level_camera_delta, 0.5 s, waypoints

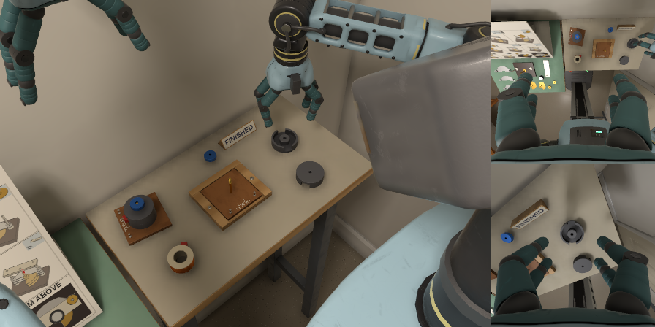R 58 668 663, -1 100 -2, 98 1 17, 68, tips 19 -43 131, 19 42 131, -19 42 131, -19 -42 131. L -193 319 408, 0 100 0, 78 0 62, 112, tips 19 66 131, 19 -66 131, -19 -66 131, -19 66 131. Base. Camera 765, -3 78 62, 100 4 0

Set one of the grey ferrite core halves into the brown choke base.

R496546500503494499501t500500500i500500500m500500500r500500500 L500500500 B500500500
